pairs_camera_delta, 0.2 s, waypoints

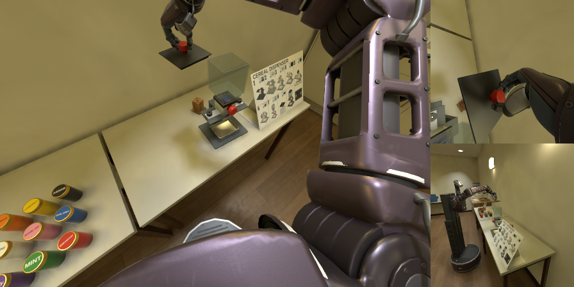R -91 -282 409, 14 17 98, -93 -31 18, 21, tips 13 21 104, 21 56 105, 6 54 105, -9 36 47, -18 35 43. Base. Camera 640, 0 -56 -83

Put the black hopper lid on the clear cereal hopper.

position x=+56 y=-23 z=+15 rotation rx=-0.6 ry=+2.2 rz=+4.0 grip=-15 thumb thumb_x=+3 thumb_y=+29 thumb_z=-12 index index_x=-3 index_y=-17 index_z=-6 middle middle_x=-1 middle_y=-14 middle_z=-6 ring ring_x=+0 ring_y=+0 ring_z=+0 little little_x=+0 little_y=+0 little_z=+0 | base forward=+0 left=+0 turn_left=+0.0
